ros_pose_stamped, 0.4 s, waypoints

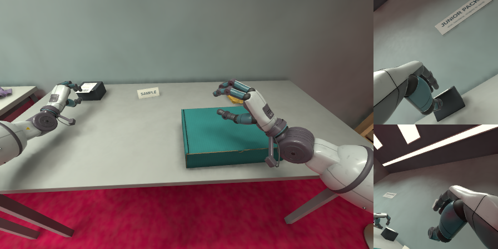R 651 -159 215, 68 68 -27, 19 19 96, 50, tips 21 23 153, 30 93 154, 6 94 154. L 984 510 86, 87 -4 -49, -49 3 -87, 29, tips 21 -33 153, 29 -83 154, 6 -83 154. Base. Head -5 42. Camera 247 -7 491, 74 -7 -67, -9 -100 0
right_pose: {position: {x: 0.6509, y: -0.1587, z: 0.2149}, orientation: {x: 0.302, y: 0.736, z: 0.560, w: 0.231}}
right_gripper: {position: 0.0505}
right_thumb: {thumb_x: 0.0213, thumb_y: 0.0225, thumb_z: 0.1531}
right_index: {index_x: 0.0302, index_y: 0.0932, index_z: 0.1544}
right_middle: {middle_x: 0.0060, middle_y: 0.0936, middle_z: 0.1544}
left_pose: {position: {x: 0.9840, y: 0.5099, z: 0.0857}, orientation: {x: -0.597, y: 0.625, z: -0.362, w: 0.350}}
left_gripper: {position: 0.0294}
left_thumb: {thumb_x: 0.0215, thumb_y: -0.0330, thumb_z: 0.1529}
left_index: {index_x: 0.0294, index_y: -0.0826, index_z: 0.1542}
left_middle: {middle_x: 0.0056, middle_y: -0.0832, middle_z: 0.1545}
base: {forward: 0.0000, left: 0.0000, turn_left: 0.000}
head: {pan: -0.089, tilt: 0.734}

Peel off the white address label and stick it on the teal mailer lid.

right_pose: {position: {x: 0.6508, y: -0.1588, z: 0.2150}, orientation: {x: 0.301, y: 0.736, z: 0.560, w: 0.231}}
right_gripper: {position: 0.0507}
right_thumb: {thumb_x: 0.0214, thumb_y: 0.0228, thumb_z: 0.1531}
right_middle: {middle_x: 0.0063, middle_y: 0.0933, middle_z: 0.1546}
left_pose: {position: {x: 0.9953, y: 0.5102, z: 0.0802}, orientation: {x: -0.598, y: 0.624, z: -0.361, w: 0.350}}
left_gripper: {position: 0.0297}
left_thumb: {thumb_x: 0.0215, thumb_y: -0.0335, thumb_z: 0.1530}
left_index: {index_x: 0.0294, index_y: -0.0823, index_z: 0.1540}
left_middle: {middle_x: 0.0055, middle_y: -0.0831, middle_z: 0.1545}
base: {forward: -0.0001, left: -0.0001, turn_left: 0.000}
head: {pan: -0.090, tilt: 0.732}
